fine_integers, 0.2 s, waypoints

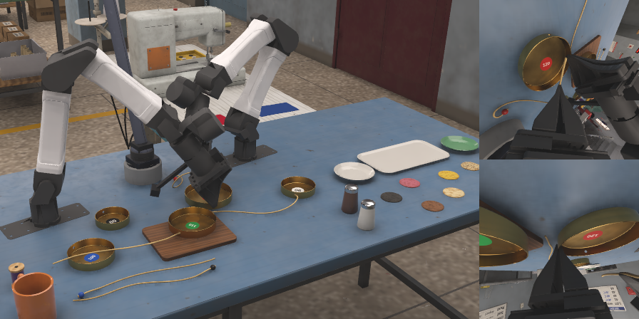R 254 45 18, 22 54 -81, -92 40 1, 2. L 177 77 71, 47 -52 -71, 57 -43 70, 0. Camera 1367 -749 782, -71 56 -43, 61 79 1
25442,4533,1822,-14178,21656,4650,219,17739,7718,7150,21559,10025,2860,0

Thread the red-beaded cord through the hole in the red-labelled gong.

25442,4534,1823,-14183,21671,4644,0,18256,7646,5746,21543,10028,2864,0
